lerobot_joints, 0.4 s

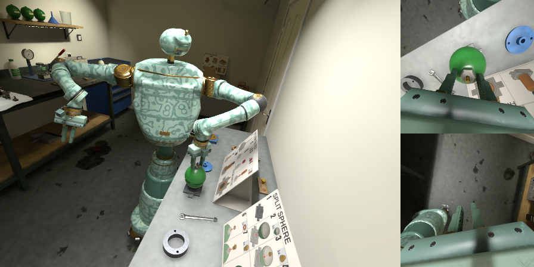R joints 59 94 -69 135 -144 89 11, 335 -423 222, 29 -18 -94, 12 -97 22, 19. L joints 98 43 -116 118 -121 81 -91, 376 181 160, 1 0 -100, -58 82 0, 46. Torso joints 466. Base. Camera 1117 62 733, -88 13 -47, 7 99 14
{"right_j1.pos": 59.4, "right_j2.pos": 94.0, "right_j3.pos": -69.4, "right_j4.pos": 135.2, "right_j5.pos": -143.6, "right_j6.pos": 89.3, "right_j7.pos": 11.5, "right_grip.pos": 17, "left_j1.pos": 97.6, "left_j2.pos": 42.6, "left_j3.pos": -115.8, "left_j4.pos": 118.2, "left_j5.pos": -120.9, "left_j6.pos": 81.0, "left_j7.pos": -91.4, "left_grip.pos": 42, "t1.pos": 466.1, "forward.pos": 0.0, "left.pos": 0.0, "turn_left.pos": 0.0}

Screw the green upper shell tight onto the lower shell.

{"right_j1.pos": 59.4, "right_j2.pos": 94.0, "right_j3.pos": -69.4, "right_j4.pos": 135.3, "right_j5.pos": -143.6, "right_j6.pos": 89.3, "right_j7.pos": 11.5, "right_grip.pos": 17, "left_j1.pos": 91.7, "left_j2.pos": 44.5, "left_j3.pos": -108.6, "left_j4.pos": 118.2, "left_j5.pos": -125.7, "left_j6.pos": 87.1, "left_j7.pos": -45.4, "left_grip.pos": 42, "t1.pos": 466.1, "forward.pos": 0.0, "left.pos": 0.0, "turn_left.pos": 0.0}
